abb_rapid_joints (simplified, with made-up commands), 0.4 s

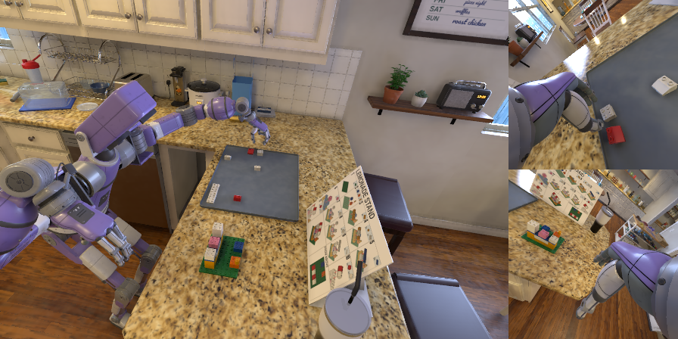R joints 140 81 -53 119 -84 107 -142, 382 -334 245, 0 0 -100, 100 0 0, 96, tips 15 -12 123, 21 106 124, 4 106 125, -13 107 122. L joints 130 75 -83 62 85 -67 -2, 561 586 81, 0 1 -100, -98 -20 0, 40, tips 15 -20 125, 23 -74 125, 6 -75 126, -10 -40 66. Torso joints 341. Base. Camera 781 -641 782, -15 80 -58, 97 24 8
T_ROB_R: MoveAbsJ [140.3,80.7,-52.9,119.2,-83.6,107.4,-141.6], v10, fine, tool0;
T_ROB_R: g_MoveTo 96.0;
T_ROB_R: Set_thumb [14.9,-12.1,123.1];
T_ROB_R: Set_index [21.1,105.7,124.2];
T_ROB_R: Set_middle [4.0,106.3,125.3];
T_ROB_R: Set_ring [-12.5,106.7,121.6];
T_ROB_L: MoveAbsJ [130.5,74.6,-82.9,62.0,85.2,-67.2,-1.5], v10, fine, tool0;
T_ROB_L: g_MoveTo 39.8;
T_ROB_L: Set_thumb [15.3,-19.6,124.7];
T_ROB_L: Set_index [23.3,-74.4,125.2];
T_ROB_L: Set_middle [6.0,-74.5,125.5];
T_ROB_L: Set_ring [-10.0,-40.5,65.8];
Set_torso [340.9];
Set_base [0.0,0.0,0.0];

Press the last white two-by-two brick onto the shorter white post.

T_ROB_R: MoveAbsJ [140.4,80.7,-52.8,119.2,-83.6,107.4,-141.6], v10, fine, tool0;
T_ROB_L: MoveAbsJ [125.6,72.8,-83.1,60.0,86.9,-62.5,-2.2], v100, fine, tool0;
T_ROB_L: g_MoveTo 36.2;
T_ROB_L: Set_thumb [15.3,-20.7,124.7];
T_ROB_L: Set_index [23.3,-72.4,125.2];
T_ROB_L: Set_middle [6.0,-72.5,125.0];
T_ROB_L: Set_ring [-10.0,-40.5,65.9];
Set_base [0.1,0.1,0.0];
